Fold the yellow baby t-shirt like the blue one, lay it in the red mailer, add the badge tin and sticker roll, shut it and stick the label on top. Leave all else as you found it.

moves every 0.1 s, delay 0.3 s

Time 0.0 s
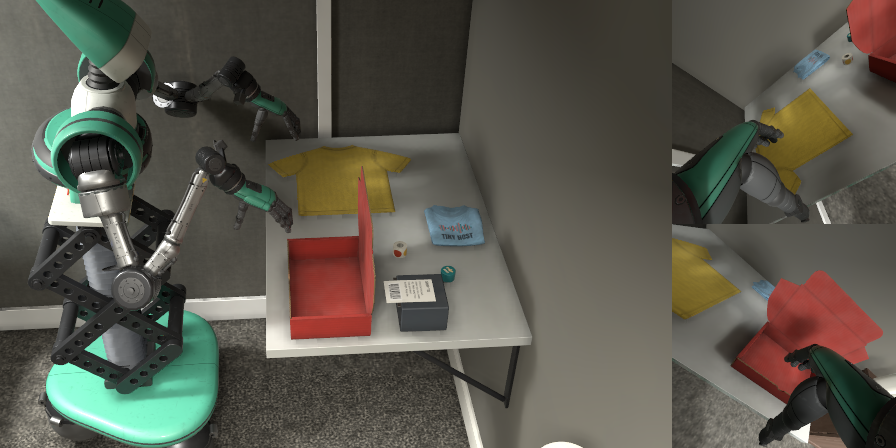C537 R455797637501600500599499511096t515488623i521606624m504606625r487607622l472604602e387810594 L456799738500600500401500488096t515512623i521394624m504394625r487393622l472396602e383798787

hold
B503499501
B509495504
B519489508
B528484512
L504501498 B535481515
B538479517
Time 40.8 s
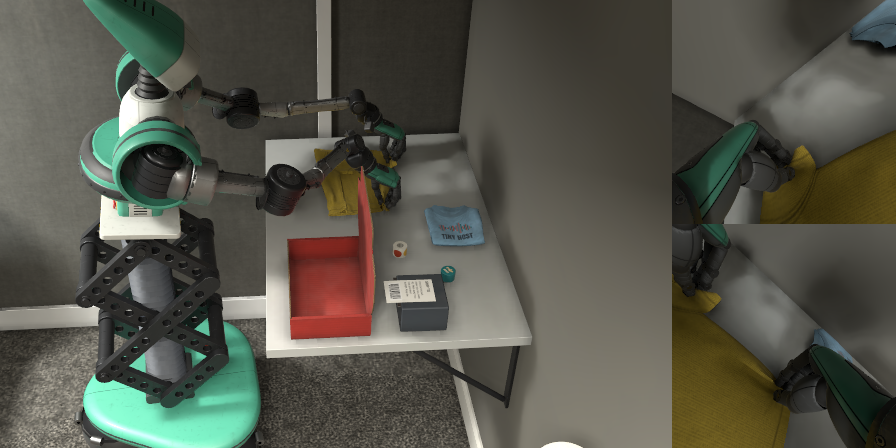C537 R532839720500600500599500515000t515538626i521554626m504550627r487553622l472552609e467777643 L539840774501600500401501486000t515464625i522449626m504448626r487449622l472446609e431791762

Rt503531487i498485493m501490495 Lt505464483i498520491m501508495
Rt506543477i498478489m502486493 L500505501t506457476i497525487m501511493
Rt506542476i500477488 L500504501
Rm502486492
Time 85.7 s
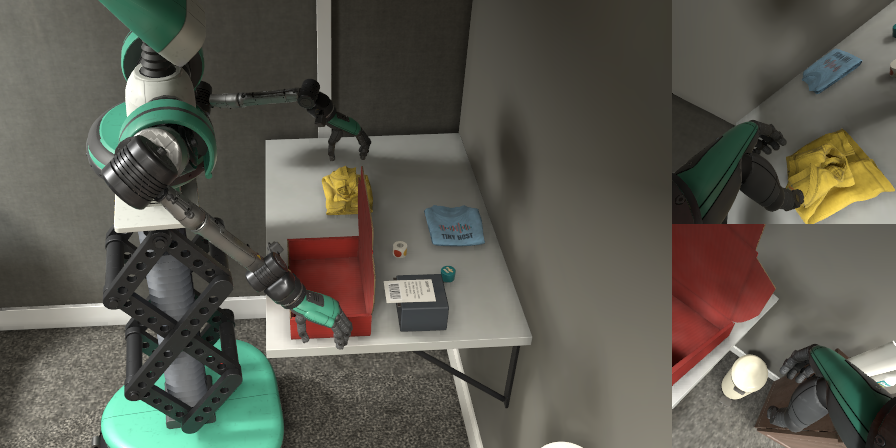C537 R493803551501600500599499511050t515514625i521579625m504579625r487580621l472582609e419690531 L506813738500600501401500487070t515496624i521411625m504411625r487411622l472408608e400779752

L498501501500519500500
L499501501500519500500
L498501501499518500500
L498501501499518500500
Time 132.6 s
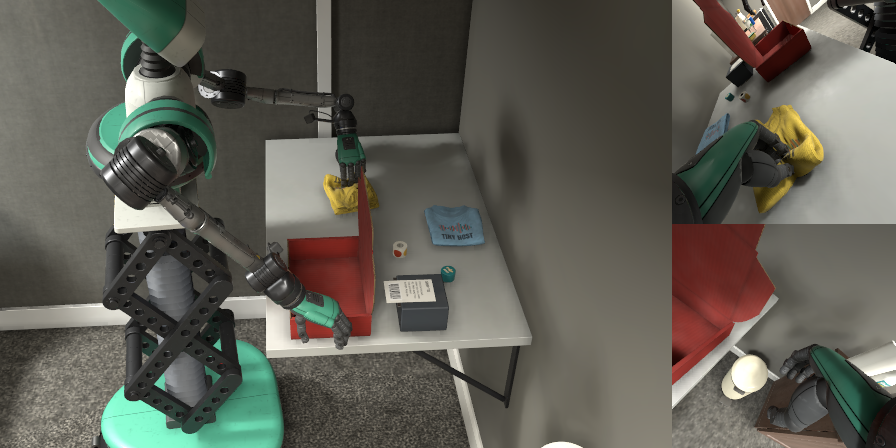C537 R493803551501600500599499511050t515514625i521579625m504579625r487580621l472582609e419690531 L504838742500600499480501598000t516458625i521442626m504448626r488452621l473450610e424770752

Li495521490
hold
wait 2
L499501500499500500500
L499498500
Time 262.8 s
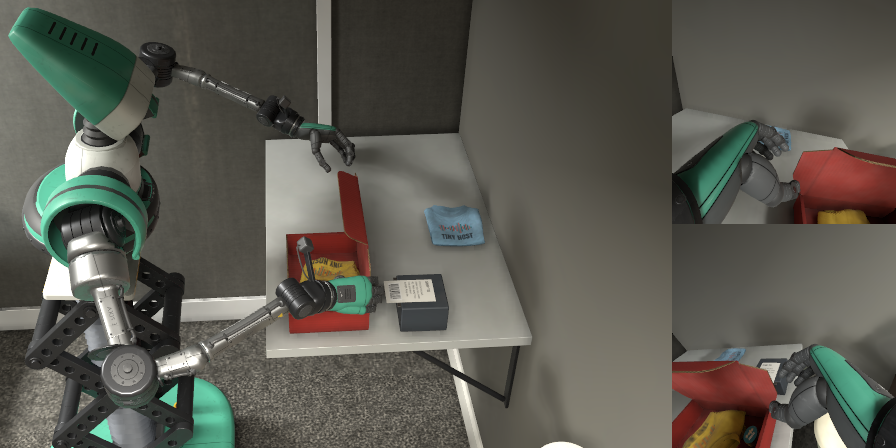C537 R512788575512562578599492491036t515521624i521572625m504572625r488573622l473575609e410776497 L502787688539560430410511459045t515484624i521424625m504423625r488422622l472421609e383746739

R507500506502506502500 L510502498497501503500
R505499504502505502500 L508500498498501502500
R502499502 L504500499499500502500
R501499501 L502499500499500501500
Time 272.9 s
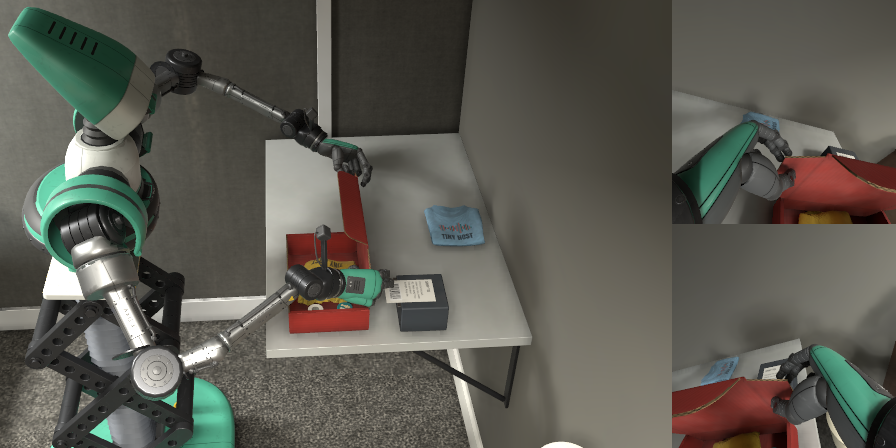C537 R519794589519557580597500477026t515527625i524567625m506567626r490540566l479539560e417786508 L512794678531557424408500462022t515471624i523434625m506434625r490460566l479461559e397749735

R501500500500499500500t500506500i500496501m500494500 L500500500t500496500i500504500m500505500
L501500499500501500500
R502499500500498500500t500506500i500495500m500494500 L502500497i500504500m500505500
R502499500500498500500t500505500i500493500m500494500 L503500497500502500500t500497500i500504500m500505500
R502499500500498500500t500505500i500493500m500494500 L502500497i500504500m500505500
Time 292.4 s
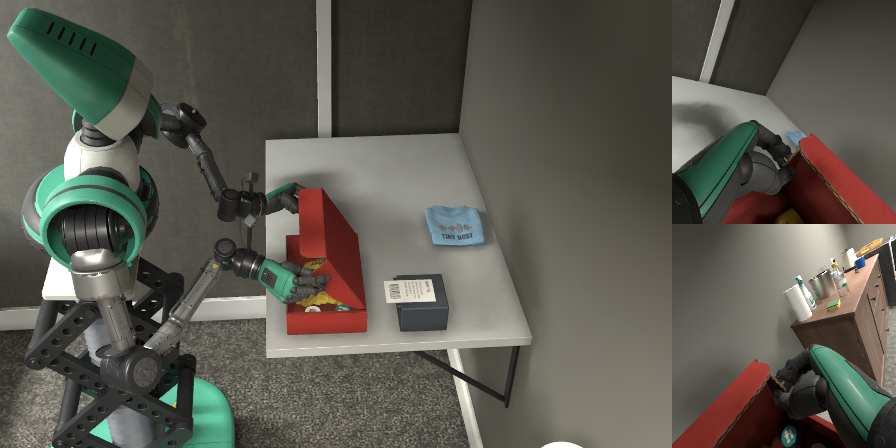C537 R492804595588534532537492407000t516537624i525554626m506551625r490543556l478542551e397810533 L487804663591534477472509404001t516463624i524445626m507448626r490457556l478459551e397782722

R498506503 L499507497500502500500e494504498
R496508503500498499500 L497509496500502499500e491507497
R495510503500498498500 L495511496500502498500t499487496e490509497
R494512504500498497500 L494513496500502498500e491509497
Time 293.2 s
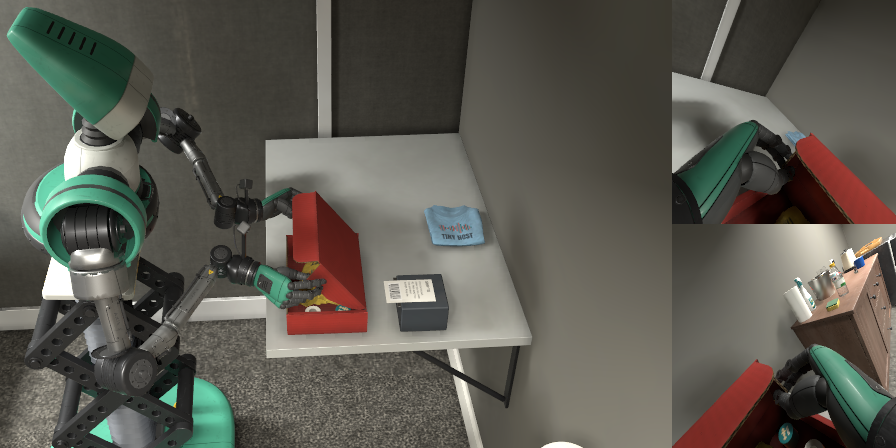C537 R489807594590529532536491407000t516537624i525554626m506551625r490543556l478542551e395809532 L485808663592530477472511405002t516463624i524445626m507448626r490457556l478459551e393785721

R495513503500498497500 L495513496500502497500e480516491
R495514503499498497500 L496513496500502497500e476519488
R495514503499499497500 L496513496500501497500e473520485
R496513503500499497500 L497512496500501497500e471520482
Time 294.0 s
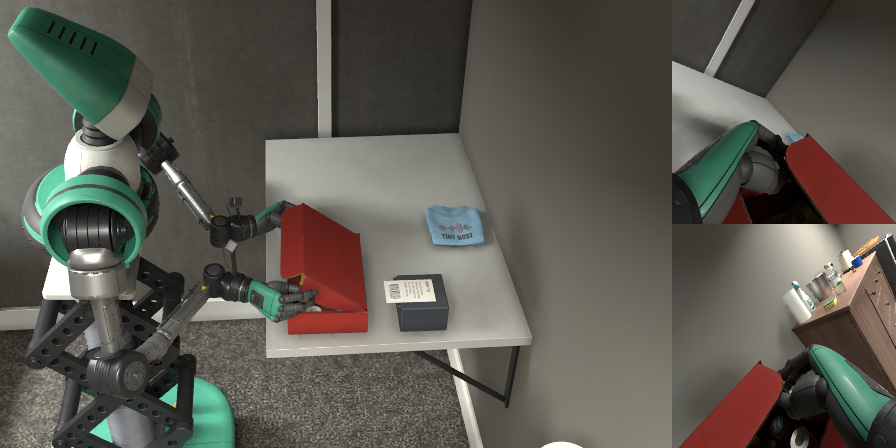C537 R485815594593519532535488407000t516537624i525554626m506551625r490543556l478542551e391809530 L481816663595520477474514404002t515463624i524445626m507448626r490457556l478459551e378797713

L500503497
hold
hold
Rt500506498i497492497m500499499 Lt500494498i498508497m500503498
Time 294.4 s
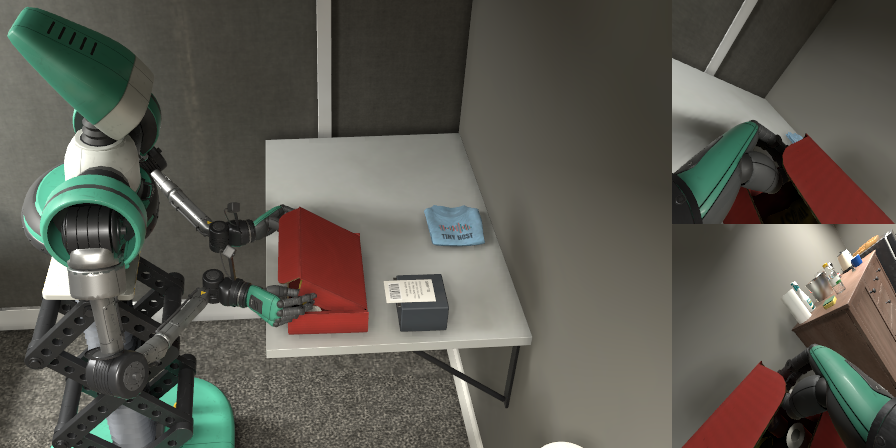C537 R484818594593517533535487407000t516537624i525554626m506550625r490543556l478542551e391809530 L480819663596518477474515405001t516463624i524445626m507448626r490457556l478459551e371801708

Rt500501500i500499500m499500500 Lt500501500i500501500m500501500
Rt500499500i500501500m500501500 Li500499500m500499500
Rt500498500i500501500m500502500 Lt500501500i500499500m500498500
Rt500497500i499501499m500502500 Lt500502500i499499499m500498499
Rt500497500i499501499m500503500 Lt500503500i499499499m500497500
Rt500492500i500509498m500512500r500498504l500499503 Lt499508500i500493499m500489500r500501504l500501503
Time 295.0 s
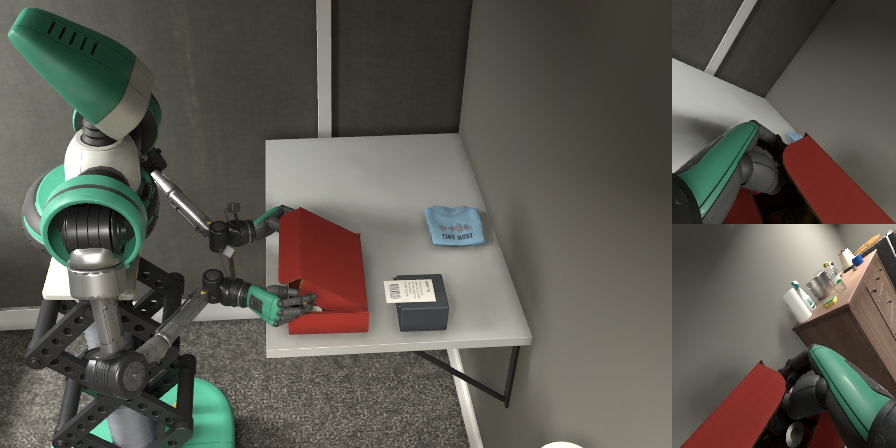C537 R484818595593518533536487407004t516536624i525557627m506552625r490543556l478542551e391809530 L480819662595518476473515405005t516464624i524441627m507447626r490457556l478459551e370802708

Rt499491500i500511499m500513500r500499503 Lt499510500i500491499m500487500
Rt499494500i499508500r500498507l501498506 Lt499506500r500502507l501502506
Rt500498500i499502500r500500504l501499504 Lt500502500i500498500l500501504
Rr500500504l500500503 Lm499499500r500499503l500500505
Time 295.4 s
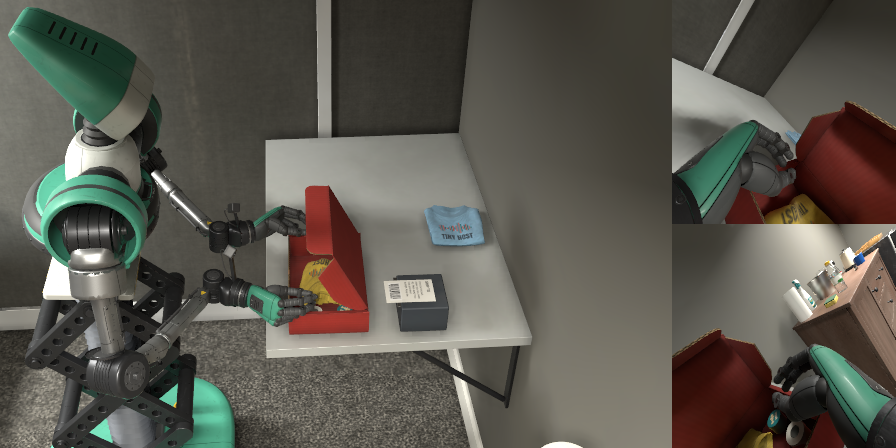C537 R484818595592518534536487408012t516532624i525560626m506557625r490543557l478541551e391809530 L480819662595519476473515405012t516468624i524439626m507442626r490457557l478459551e371802708

Rr500500502l500500502 Lr500500502l501500504
Rr500500502 Lr500500502l501500504
Rm500501500 Ll501501504
Rr500499501l501500501 Lr500501501
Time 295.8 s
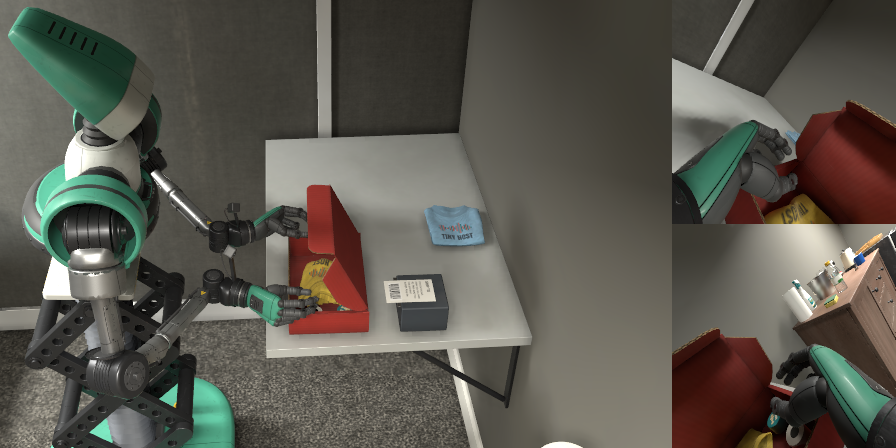C537 R484818595592518534536487408026t515526624i524567625m506567625r490541563l478540557e391809530 L480819662595519476473515405026t515474624i524433625m506433626r490459563l478460558e370801708

Rr500499501
Rr500499501
R499498500499499500500t500494500i500506500m500506500 L500498500500501500500t500505500i500495500m500495500
R498494499499498501500t500488500i500512500m500512500 L498495501500502501500t500511500i500489500m500489500
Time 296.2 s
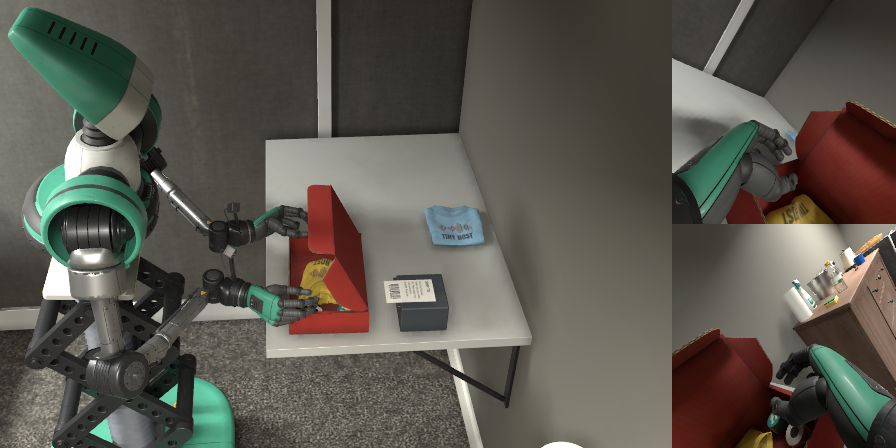C537 R484818595592518534536487408026t515526624i524567625m506568625r490541565l479540559e391809530 L480819662595519476473515405026t515474624i524433625m506433626r490460566l480461562e370801708

R497491497499497502500t500484500i500516500m500516500 L497491503501504502500t500515500i500485500m500485500l500500499
R496488495499495503500t500486500i500514500m500514500 L495488504501505502500t500515500i500485500m500485500l500500498
R497488494498494504500 L495487505502506503500
R498489492497493504500 L496489506502507504500
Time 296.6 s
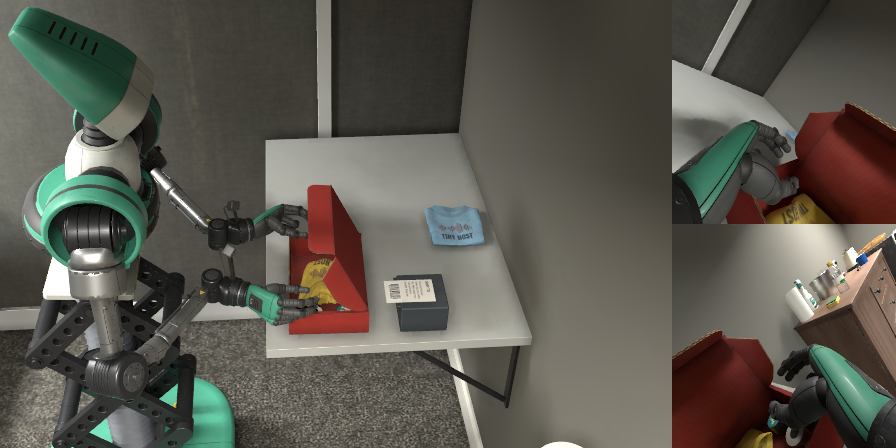C537 R484817595592519535538487408044t515518624i524576625m506576625r490540566l479540559e391809529 L480818662594520474471515406041t515481625i524425626m506425626r490460566l479461562e370801709

R500490490497492505500 L499489510502508505500
R502490487496490506500 L499491513503510506500
R503491484496489506500 L499491516503511507500
R503491481496488507500 L498492519503512508500e496458530
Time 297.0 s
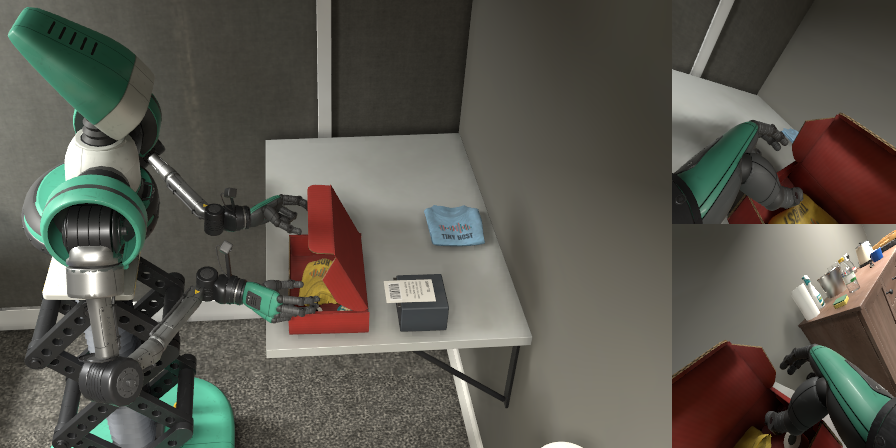C537 R483813592587525542547486413066t515507624i524587625m506587625r490540566l479540559e390806522 L478813664591526466462515409065t515493625i524413626m506413626r490460566l479461560e369795716

R503492478495487508500 L498491522504513508500e494452529
R503491476495486508500 L498492524504514508500e496445527
R503492478495486508500 L499492521504514508500e501444523
R503492483496489506500 L500492517503511507500
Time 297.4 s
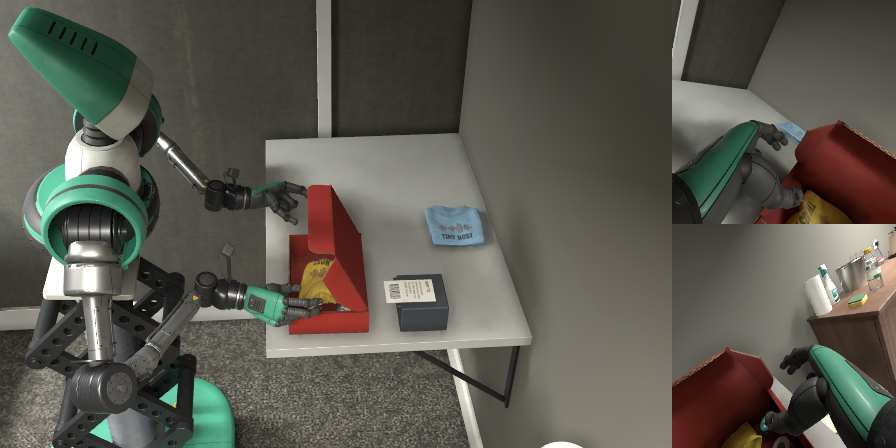C537 R483809586576536554561486422066t515506624i524587625m506587625r490540566l479540559e391796508 L477810671581536454446514417066t515493625i524413626m506412626r490460566l479461560e368781728

R503493487497491505500 L500493516503508506500e505457511
R504493488497492505500 L501493514503508505500e504464507
R505493489497493504500 L502495509502508504500e497480504
R505494491498494504500 L503495507501506504500e493494501
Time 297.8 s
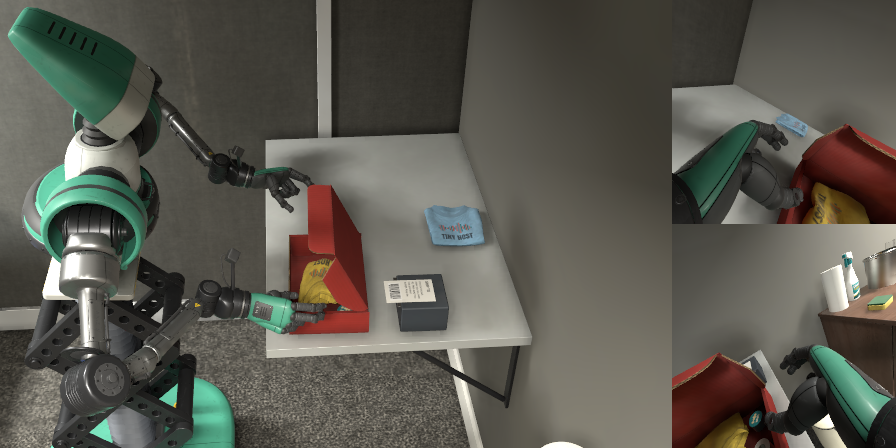C537 R484806578560547564576489436066t515506624i524587625m506588625r490540566l479540559e395773491 L476807679566547442430512429066t515493625i524413626m506412626r490460566l479461560e368755738

R506494492498494504500 L505494510502505503500e490499500
R507494492498494503500 L505493512502505503500e489501499
R507493492498494503500 L505492511502505503500e489502499
R509493491497494504500 L507491511502506504500e494499500
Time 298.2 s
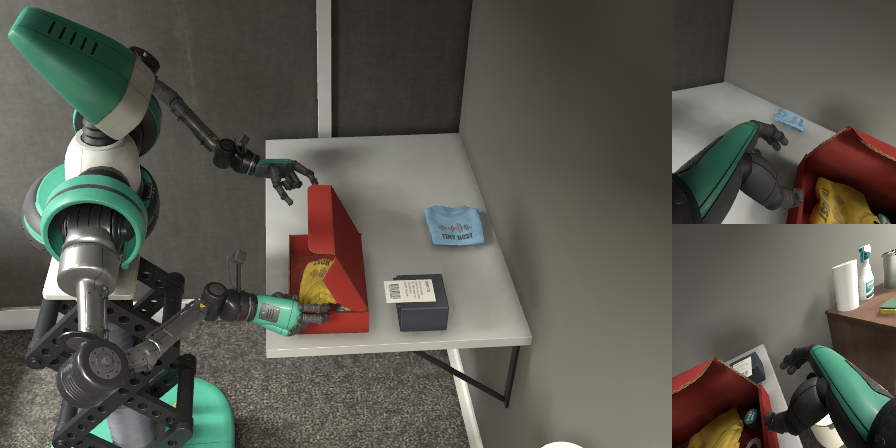C537 R486804575551553568583492444066t515506624i524587625m506588625r490540566l479540559e397761487 L477805682557553437423509437066t515493625i524413626m506412626r490460566l479461560e366749739

R512491491497493504500 L510491512502508504500
R514491490497492505500 L511491513502508505500
R514491491497492505500 L512491512503508505500
R513492494497492504500 L512491508503508504500
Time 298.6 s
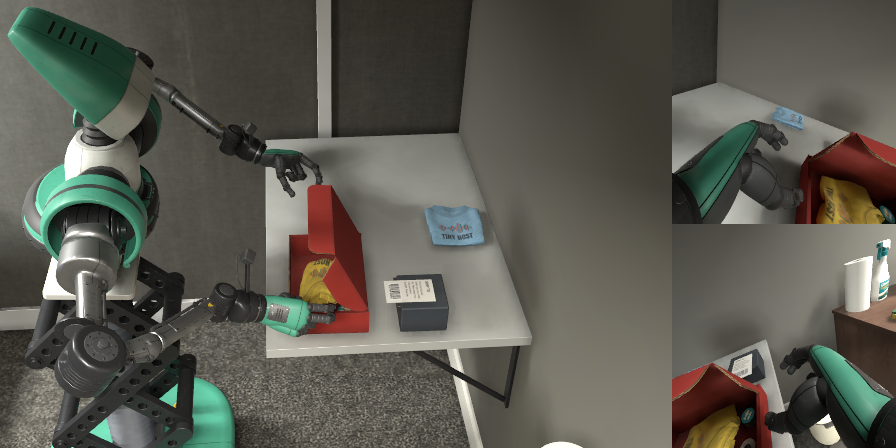C537 R489801571542558570588494452066t515506624i524587625m506588625r490540566l479540559e398751485 L480802686548557434417506445066t515493625i524413626m506412626r490460566l479461560e364749739

R512493496496492504500 L512491506503508503500
R511493498496491504500 L511492505503508503500
R512492499495489500500 L512492503505510501500
R514492502493488496500 L514491501507513497500
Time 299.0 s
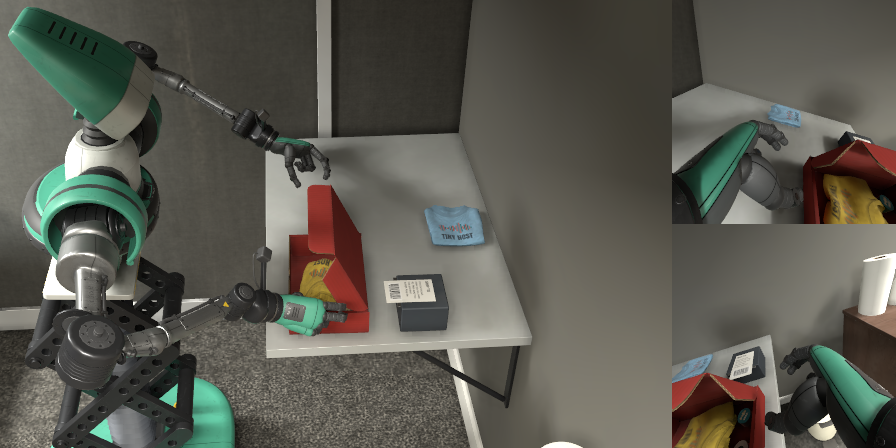C537 R493798569532562572592497462066t515506624i524587625m506588625r490540566l479540559e399747485 L484799690538562431412503453066t515493625i524413626m506412626r490460566l479461560e367745739

R515492503492487493500 L515490500509514493500
R515492503492486492500 L516490500510514492500
R515491503491486492500 L516491500510513493500e521490500
R514492504491486492500 L516492499509513493500e522488499
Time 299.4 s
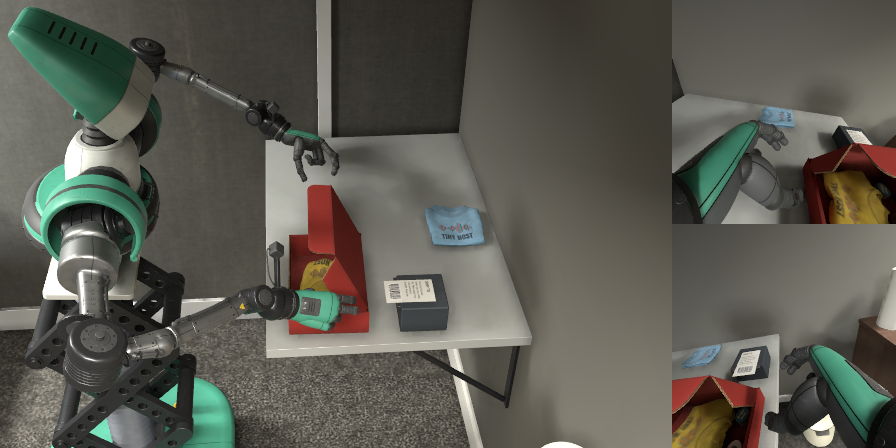C537 R498795569522568570597493476066t515506624i524587625m506588625r490540566l479540559e401750485 L488796691528567431406507468066t515493625i524413626m506412626r490460566l479461560e373743740

R514493505491486492500 L516491498509514493500
R513494505491486493500 L516493497509514493500
R513493506491486493500 L515493496509514493500
R511493506492486492500 L514493495510513492500
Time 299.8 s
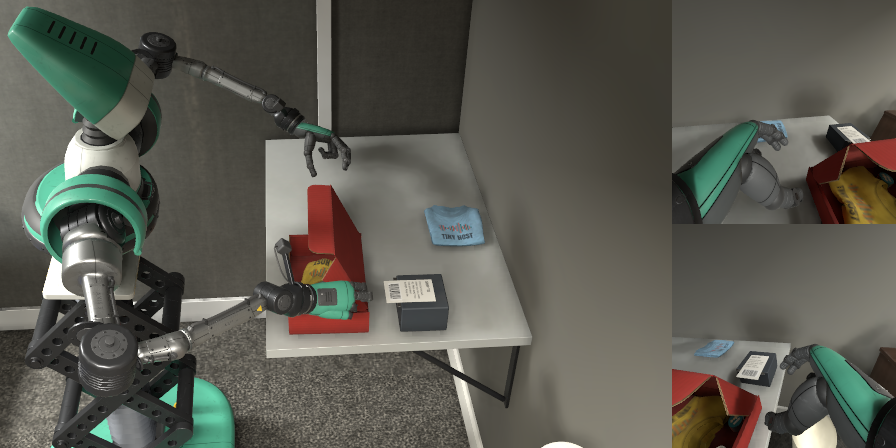C537 R505792570516575565598479500066t515506624i524587625m506588625r490540566l479540559e406756488 L496792690522574437403521491066t515493625i524413626m506412626r490460566l479461560e383739739

R510494506492486492500 L512494494510513492500
R508495506491486492500 L511494494509513493500
R507496506491486492500 L509495493509514493500
R506496506492486492500 L508496493509514493500
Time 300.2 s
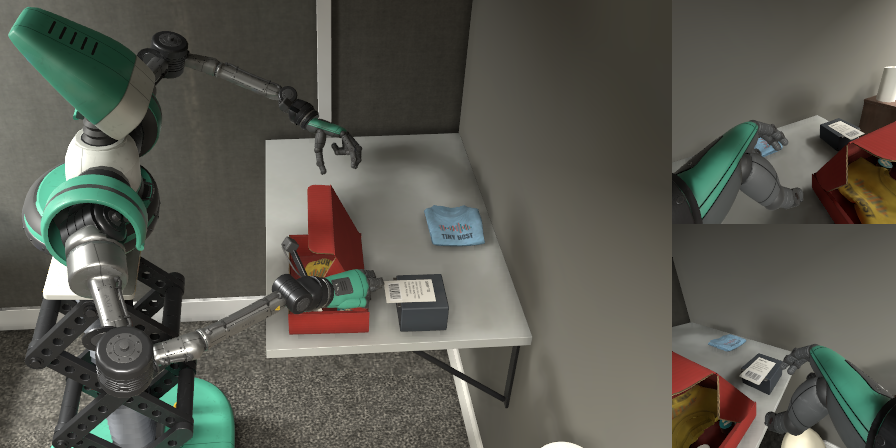C537 R509789572513580559594471519066t515506624i524587625m506588625r490540566l479540559e410759490 L501790689519580442405529510066t515493625i524413626m506412626r490460566l479461560e389738738

R504497506492486492500 L505498492509513493500
R501498507491486492500 L503499491509513493500
R499499510491486492500 L501500488509514493500
R498500514492487492500 L501500485509514493500
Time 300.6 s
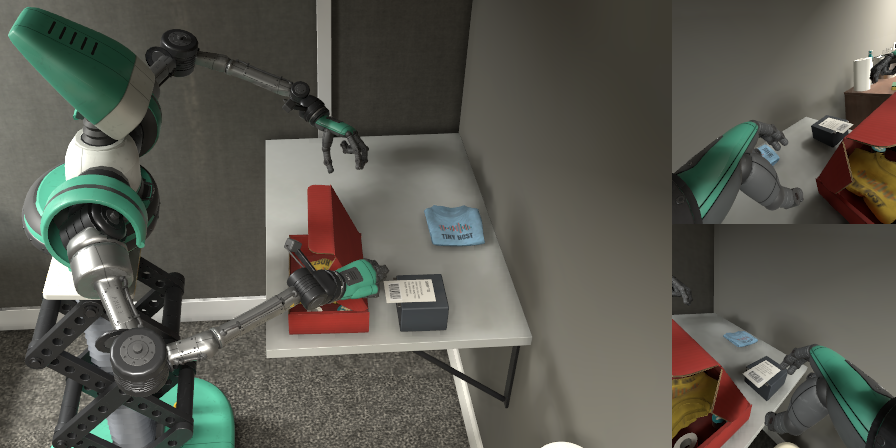C537 R512788575511586550583465543066t515506624i524587625m506588625r490540566l479540559e417764494 L505788686516585451413536534066t515493625i524413626m506412626r490460566l479461560e397735735

R498502518492487492500 L502501481509513493500
R497503520492487493500 L502502479509512494500
R496503522493488494500 L501503479508511494500
R496503522494490494500 L500503479507511494500
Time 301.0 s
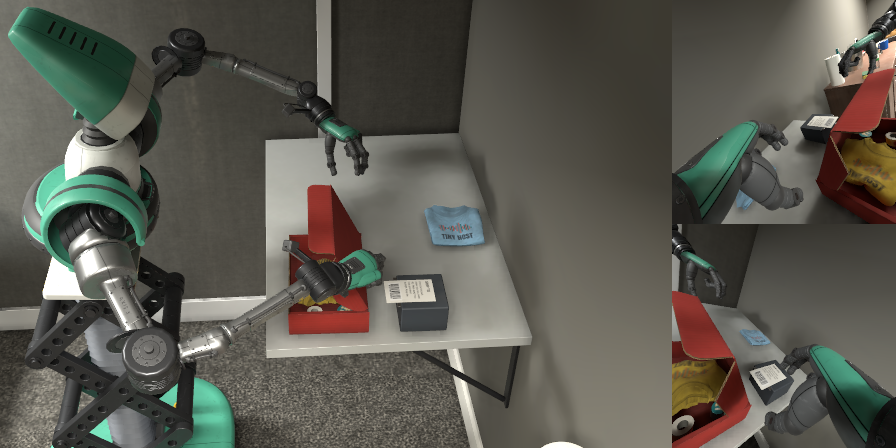C537 R512788579512590543571462559066t515506624i524587625m506588625r490540566l479540559e420765497 L505788681516589458424538553066t515493625i524413626m506412626r490460566l479461560e401734733

R496503520494491494500 L500504480506509495500
R496503518495492495500 L500504481506508496500
R496503516496493496500 L500503484505507497500
R497503514496494497500 L499502487504506497500
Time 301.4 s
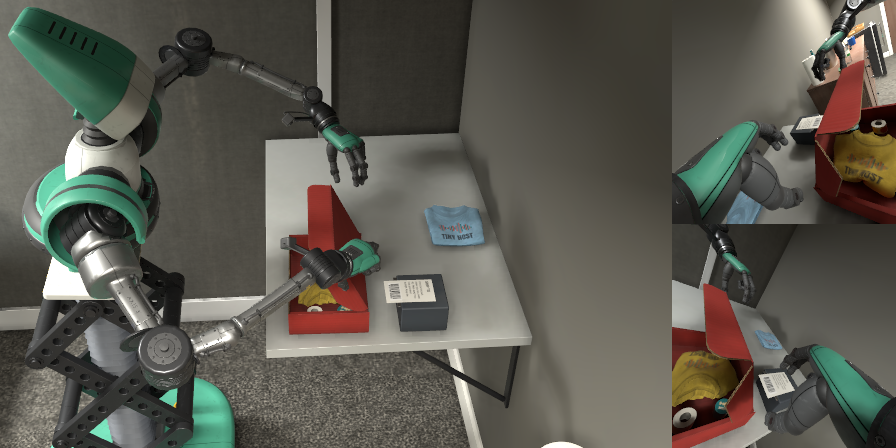C537 R511790587514592535557463573066t515506624i524587625m506588625r490540566l479540559e425768502 L506790673517592465437537568066t515493625i524413626m506412626r490460566l479461560e406733731

R497502511497495497500 L499502489503505497500
R497502508498496498500 L499502492502504498500
R498501505 L500501495501502499500
R500500502
